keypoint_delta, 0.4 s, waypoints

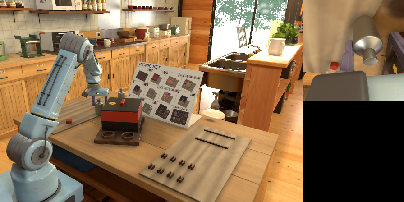R -302 494 1238, 0 100 0, 100 0 -7, 57. Base. Camera 563, 1 36 93, 100 -2 0

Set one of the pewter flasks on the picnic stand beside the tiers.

R500501500518501499484500502 B500500500
